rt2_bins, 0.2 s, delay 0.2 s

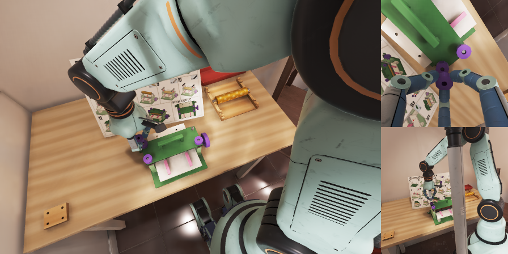R 311 241 173, 0 0 -100, -31 95 0, 21, tips 0 -18 146, 15 9 146, -17 9 146. Base. Head -22 60. Camera 39 185 642, 46 -19 -87, -37 -93 0

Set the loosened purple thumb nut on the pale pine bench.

0 128 154 105 128 128 68 244 128 128 128 128 128 128 128 128 128 128 128 128 128 128
